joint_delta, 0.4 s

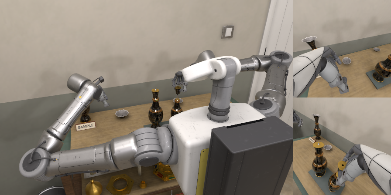R joints 88 71 -69 138 73 -57 83, 532 -67 1038, -11 32 -94, 94 34 1, 15, tips 16 29 122, 18 72 123, 7 49 67, -11 46 60. L joints 22 74 8 133 85 -76 62, 530 318 1035, 0 -50 -87, -100 0 0, 30, tips 14 -19 122, 16 -83 124, 7 -47 80, -11 -44 71. Torso joints 605. Base. Camera -466 381 1593, 85 -23 -48, -27 -96 -3

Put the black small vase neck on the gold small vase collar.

R463491486510443507516485t500506499i501495498m500499501r500500500 L500500500500500500500501t499500500i500500500m500500500r500500499
